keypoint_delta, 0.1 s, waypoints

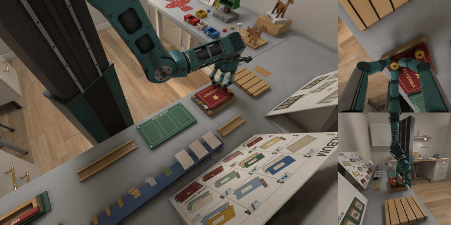R 234 552 552, 0 100 -1, -39 -1 -92, 19, tips 0 -19 152, 16 9 152, -15 8 152. Base. Camera 607, -1 82 57, 100 1 0

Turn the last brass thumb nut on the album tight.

R501499500471501506529501495t500498501i501501500m499501500 B500500500
